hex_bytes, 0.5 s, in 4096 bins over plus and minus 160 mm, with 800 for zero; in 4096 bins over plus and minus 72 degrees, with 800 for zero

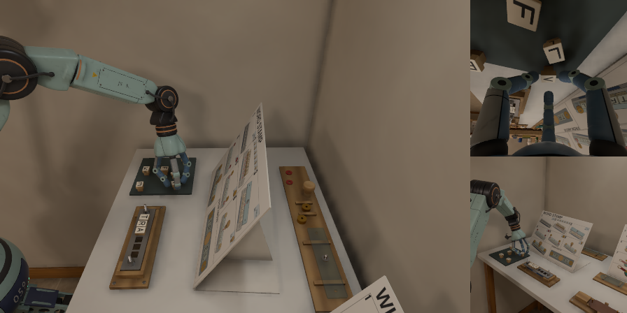R -175 578 684, 12 94 -32, 98 -17 -14, 38, tips 0 -27 147, 24 14 146, -23 13 146. Base. Camera 618, 1 58 82, 100 -1 0

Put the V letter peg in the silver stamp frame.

800800800800800800F4A80086A7E37937BA7D88727BD7DC800800800
